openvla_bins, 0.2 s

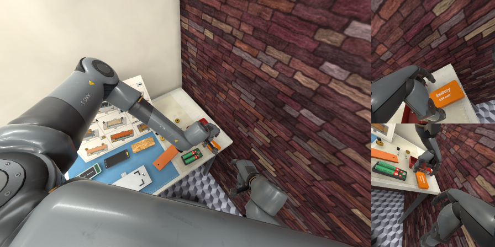R 226 223 610, 0 56 83, 6 -83 56, 53, tips 16 -1 124, 28 93 125, 6 44 75, -13 40 67. L 125 83 707, 0 54 84, -66 63 -40, 46, tips 17 -4 124, 27 -89 125, 6 -44 75, -13 -40 67. Base. Head 12 56. Camera 1507, 0 -56 -83

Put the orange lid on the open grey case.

128 128 128 128 128 128 139 128 128 128 128 128 128 128 128 128 128 128 128 131 126 130 128 127 127 121 128 128 128 128 128 128 128 128 128 128 128 128 128 128 128 128 128
